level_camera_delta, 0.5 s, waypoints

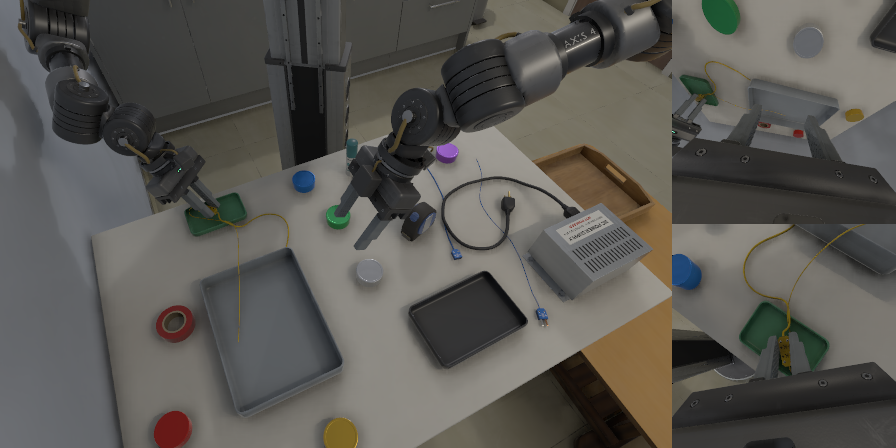R -259 647 509, 47 87 -15, -31 0 -95, 15. L 28 521 372, -45 87 -22, 44 0 -90, 61. Base. Camera 681, 0 81 59, 100 0 0

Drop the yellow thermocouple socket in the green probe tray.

R507509502500500500485 L500500501 B500500500
